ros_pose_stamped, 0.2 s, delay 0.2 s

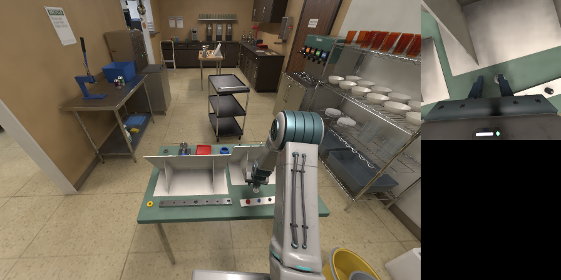R 590 -53 57, 35 -3 -94, -10 -99 -1, 34. Base. Camera 10 155 795, 79 4 -61, 5 -100 0
pose: {position: {x: 0.5898, y: -0.0531, z: 0.0566}, orientation: {x: 0.982, y: -0.052, z: 0.179, w: 0.004}}
gripper: {position: 0.0335}
base: {forward: 0.0000, left: 0.0000, turn_left: 0.000}

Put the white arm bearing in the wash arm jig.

pose: {position: {x: 0.5887, y: -0.0560, z: 0.0524}, orientation: {x: 0.983, y: -0.052, z: 0.178, w: 0.005}}
